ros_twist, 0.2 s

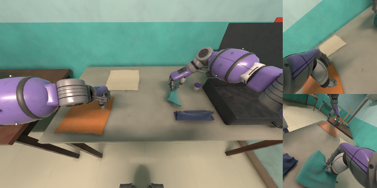R 571 -200 105, 0 1 -100, 0 100 1, 2, tips 16 35 125, 20 52 126, 2 51 127, -13 47 122. L 449 181 123, 1 0 -100, -100 0 -1, 50, tips 15 -15 124, 21 -79 125, 4 -79 125, -13 -80 122. Base. Head 0 49. Camera 162 0 518, 66 0 -75, 0 -100 0

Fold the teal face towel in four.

right_twist: {linear: {x: 0.001, y: 0.062, z: -0.058}, angular: {x: 0.00, y: 0.00, z: 0.00}}
right_gripper: {position: 0.000}
right_thumb: {thumb_x: 0.000, thumb_y: 0.000, thumb_z: 0.000}
right_index: {index_x: 0.000, index_y: 0.000, index_z: 0.000}
right_middle: {middle_x: 0.000, middle_y: 0.000, middle_z: 0.000}
right_ring: {ring_x: 0.000, ring_y: 0.000, ring_z: 0.000}
left_twist: {linear: {x: 0.000, y: 0.000, z: 0.000}, angular: {x: 0.00, y: 0.00, z: 0.00}}
left_gripper: {position: 0.050}
left_thumb: {thumb_x: 0.000, thumb_y: 0.000, thumb_z: 0.000}
left_index: {index_x: 0.000, index_y: 0.000, index_z: 0.000}
left_middle: {middle_x: 0.000, middle_y: 0.000, middle_z: 0.000}
left_ring: {ring_x: 0.000, ring_y: 0.000, ring_z: 0.000}
cmd_vel: {linear: {x: 0.000, y: 0.000}, angular: {z: 0.00}}
head: {pan: 0.00, tilt: 0.00}
